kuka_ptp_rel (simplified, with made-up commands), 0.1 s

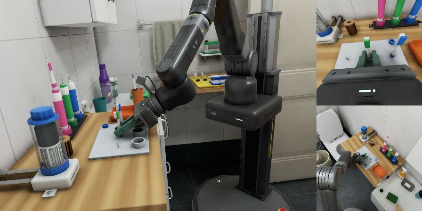R joints -8 49 79 94 -39 114, 710 -45 27, 67 -55 -51, -63 -77 0, 18. Torso joints 485. Camera 1050 515 313, -64 -70 -32, -72 69 -7

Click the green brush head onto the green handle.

GRIP(0.3)
